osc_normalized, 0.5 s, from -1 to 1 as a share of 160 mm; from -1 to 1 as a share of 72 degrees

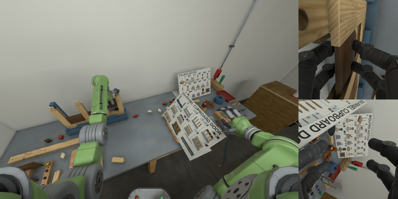R 455 -402 360, 89 13 -44, 43 13 89, 58, tips 18 -37 146, 18 37 146, -18 37 147, -18 -37 146. L 677 305 230, 24 7 -97, -91 -33 -25, 7, tips 18 11 145, 18 -12 148, -18 -13 147, -18 10 145. Base. Head 0 45. Camera 113 -1 829, 71 0 -71, 0 -100 0

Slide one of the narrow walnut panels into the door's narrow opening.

[0.000, 0.000, 0.000, 0.000, 0.000, 0.000, 0.08, 0.000, 0.000, 0.000, 0.000, 0.000, 0.000, 0.000, 0.000, 0.000, 0.000, 0.000, 0.000, -0.001, -0.001, -0.353, 0.021, -0.048, -0.001, 1.00, 0.000, 0.000, 0.000, 0.000, 0.008, -0.007, 0.000, 0.000, 0.000, 0.000, 0.000, 0.000, 0.000, 0.000, 0.000, 0.000, 0.000]
